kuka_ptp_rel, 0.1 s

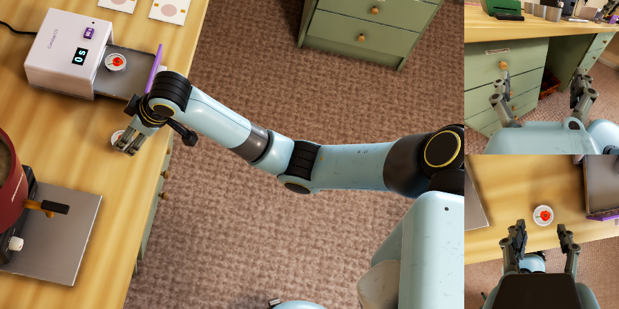R joints 36 13 89 9 -101 8, 607 -339 842, 35 -6 -94, -17 -99 0, 58. L joints -22 35 92 -36 38 -114, 403 314 728, 79 -59 -14, -58 -81 9, 104. Torso joints 381. Camera 412 277 1997, -2 -48 -88, -97 -19 12

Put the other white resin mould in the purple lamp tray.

R: PTP_REL {A1 0.09, A2 -0.06, A3 -2.11, A4 -0.15, A5 2.00, A6 -0.34}
R: GRIP(72.3)
L: PTP_REL {A1 0.04, A2 -0.03, A3 0.00, A4 -0.12, A5 -0.03, A6 0.09}
